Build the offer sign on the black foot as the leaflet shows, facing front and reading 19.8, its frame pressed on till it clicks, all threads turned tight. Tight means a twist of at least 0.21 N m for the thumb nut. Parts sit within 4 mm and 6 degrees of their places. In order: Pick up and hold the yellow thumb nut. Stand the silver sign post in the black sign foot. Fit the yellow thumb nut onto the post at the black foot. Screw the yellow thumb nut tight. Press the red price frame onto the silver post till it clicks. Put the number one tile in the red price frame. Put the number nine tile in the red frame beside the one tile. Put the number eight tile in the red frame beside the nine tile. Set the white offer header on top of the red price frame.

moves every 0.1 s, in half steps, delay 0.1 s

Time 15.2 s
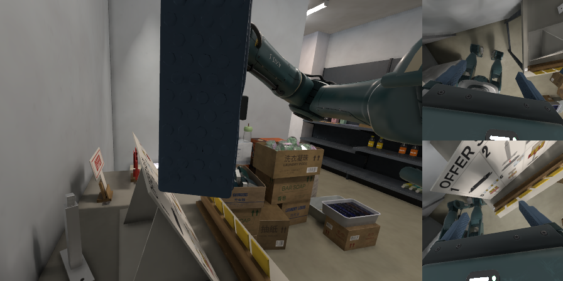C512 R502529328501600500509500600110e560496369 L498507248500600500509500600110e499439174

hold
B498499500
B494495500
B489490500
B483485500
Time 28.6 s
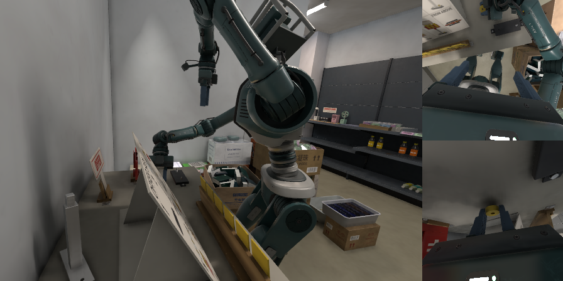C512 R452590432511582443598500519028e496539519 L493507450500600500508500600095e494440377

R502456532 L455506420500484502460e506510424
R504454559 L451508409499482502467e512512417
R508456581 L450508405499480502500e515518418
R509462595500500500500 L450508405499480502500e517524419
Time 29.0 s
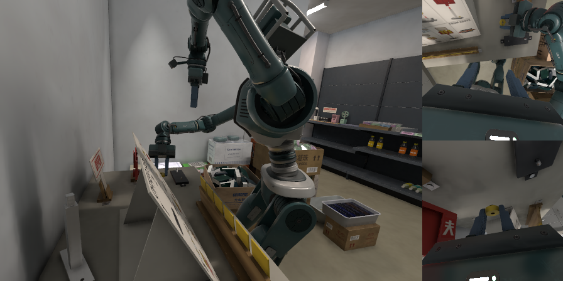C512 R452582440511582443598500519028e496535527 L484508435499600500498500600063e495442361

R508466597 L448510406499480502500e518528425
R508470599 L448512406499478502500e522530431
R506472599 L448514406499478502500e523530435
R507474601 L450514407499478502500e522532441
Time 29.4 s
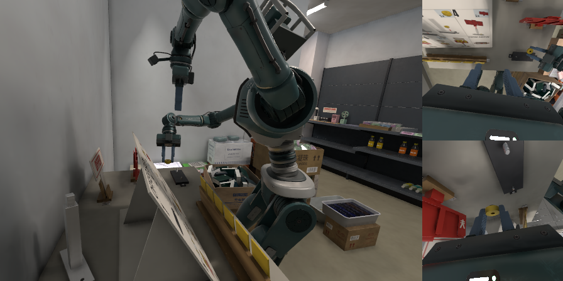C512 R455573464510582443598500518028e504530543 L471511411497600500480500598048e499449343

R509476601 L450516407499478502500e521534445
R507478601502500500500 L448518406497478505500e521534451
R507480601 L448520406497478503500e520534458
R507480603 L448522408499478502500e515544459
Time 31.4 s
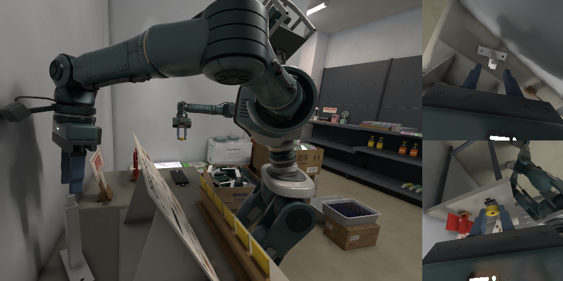C512 R460560529511582443598500518028e529515566 L432547341493599492426500567048e505482318

L487526489500506502500
L492544492500504500500
L498558499e492528500
L500564500
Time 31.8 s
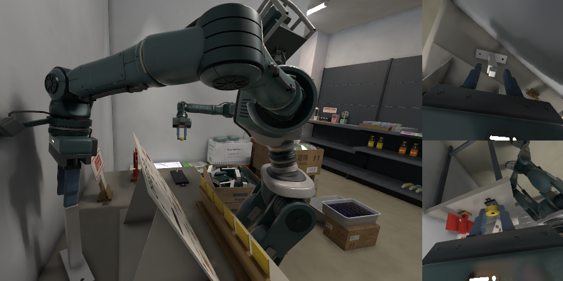C512 R460560529511582443598500518028e529515566 L430555339492599493428500569048e504484318

L500564498
L500556500
L500546502
L500526500
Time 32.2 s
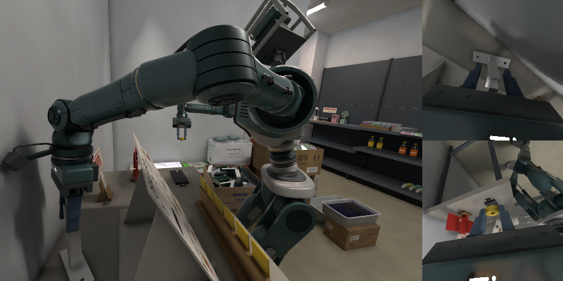C512 R460560529511582443598500518028e529515566 L430568339493599493428500569048e502490319

L500508500
hold
hold
L500500500500500500460
L500500500500500500460
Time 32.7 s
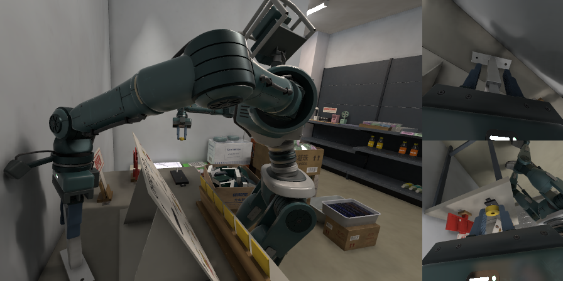C512 R460560529511582443598500518028e529515566 L430570340492599493428499569048e501491319

L500500500500500500460
L500500500500500500465
hold
hold
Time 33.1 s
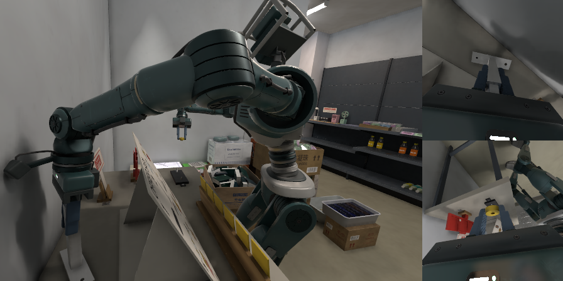C512 R460560529511582443598500518028e529515566 L430570340492599493428499569022e501491319

L500496500
L500478500
L500454500500502500500
L499428504
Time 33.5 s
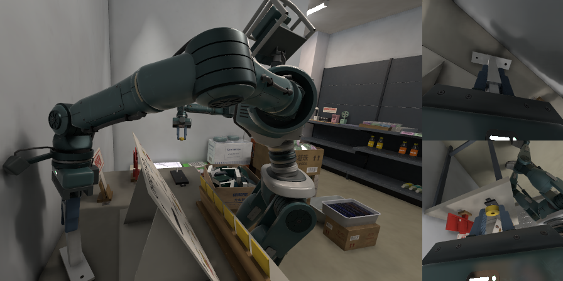C512 R460560529511582443598500518028e529515566 L430567339492599493428500569022e502491319

L498406507500504500500
L499396513500506500500e508464500
L499396519500506500500
L498398525500504500500
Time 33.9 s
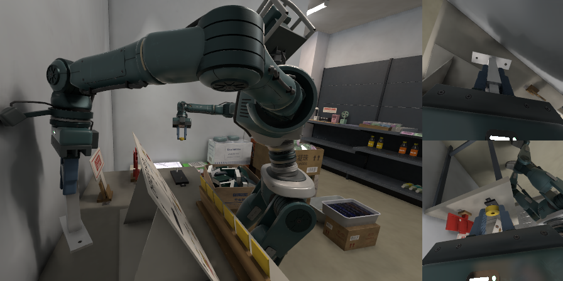C512 R460559529511582443598500518028e529515566 L430546341492599493431499572022e504485318

L496400534500504500500
L497402544500506500500
L499406552500506500500
L500412558500506500500e481456532
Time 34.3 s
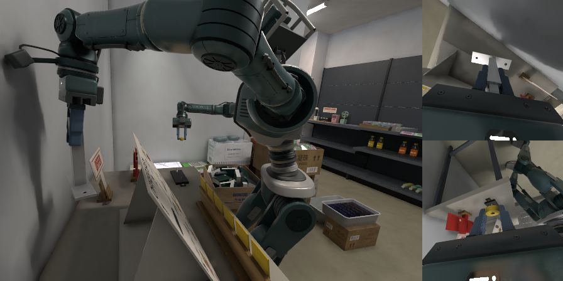C512 R460560529511582443598500518028e529515566 L430527348492599493433499574022e503478321

L500418566500506500500e480454536
L502426576500506500500e477458539
L504434581500506500500e476460543
L507442587500506500500
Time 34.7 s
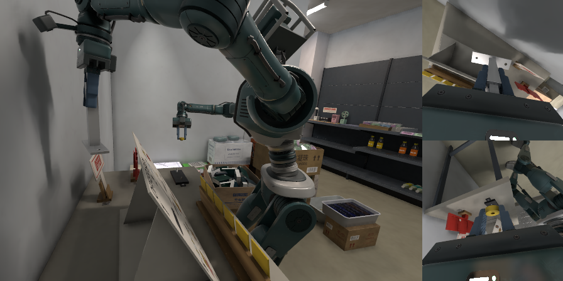C512 R460559529511582443598500518028e529515566 L430507365491599494437500578022e498468328

L511448592500506500500
L514456597500508500500
L518468598500508500500
L521478600502506500500e482472552
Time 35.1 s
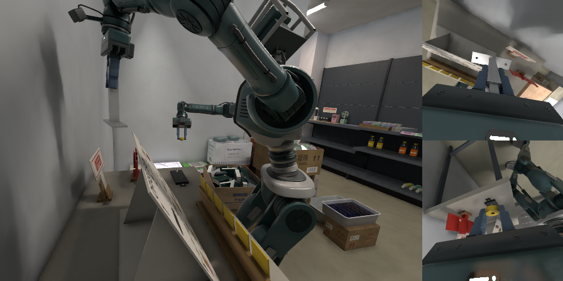C512 R460560529511582443598500518028e529515566 L433496386491599493442500581022e493461339

L523484601502506500500e483472556
L526492603500506500500e483478556
L528500602500508500500e481484556
L532510601500508500500e483488556
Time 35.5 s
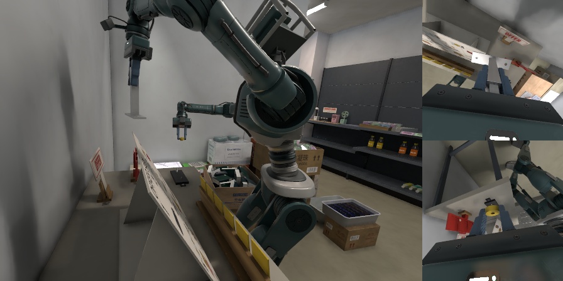C512 R460560529511582443598500518028e529515566 L439493409491599494446500584022e489455352

L535518598500506502500e485490555
L538526596502506500500e485494555
L538532594502508500500e485498557
L539538589500508500500
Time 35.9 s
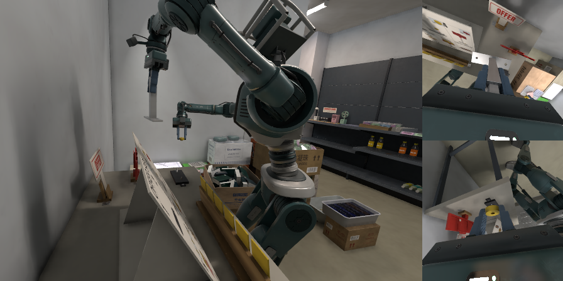C512 R460560529511582443598500518028e529515566 L447498431491599495450500587022e485453364

L540544585500506500500
L541552581500506500500
L542560576502506500500
L540566570502506500500
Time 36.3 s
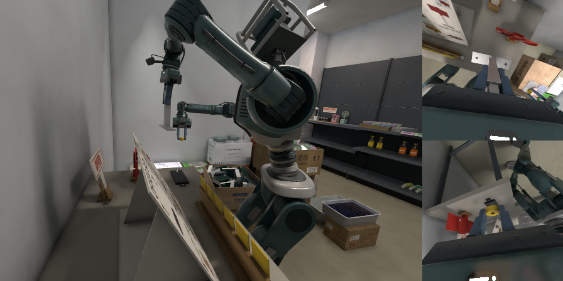C512 R460560529511582443598500518028e529515566 L456509449491599495455500589022e482454378

L539572565500506500500e491518556
L537578559500506500500e493520555
L535584551500506500500e490528550
L531590542500506500500e489536546
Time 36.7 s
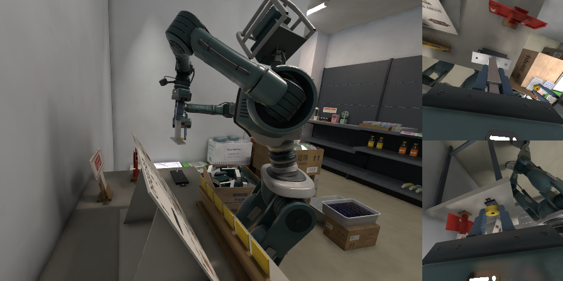C512 R460560529511582443598500518028e529515566 L465526463490599495459500591022e479459390

L527594534500506500500e490540542
L521596528502506500500e488542536
L515592519502506500500
L508578508500504500500
